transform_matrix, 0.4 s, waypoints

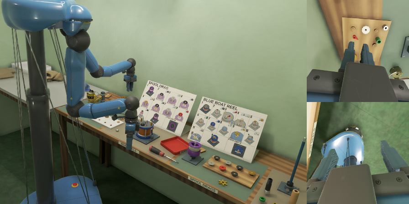R 316 -383 130, 0 0 -100, -36 -93 0, 94. L 560 417 135, -1 -1 -100, -98 -20 1, 17. Base. Camera -90 -1574 862, 37 85 -36, 93 -37 8
right matrix: 0.933 -0.361 0.000 0.316 -0.361 -0.933 -0.001 -0.383 0.000 0.001 -1.000 0.130; gripper: 0.094
left matrix: 0.201 -0.980 -0.006 0.560 -0.980 -0.201 -0.007 0.417 0.006 0.007 -1.000 0.135; gripper: 0.017
base: 0.000 0.000 0.000

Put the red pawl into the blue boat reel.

right matrix: 0.933 -0.361 -0.001 0.316 -0.361 -0.933 -0.001 -0.383 0.000 0.001 -1.000 0.130
left matrix: 0.500 -0.866 0.002 0.563 -0.866 -0.500 -0.001 0.438 0.002 -0.001 -1.000 0.065
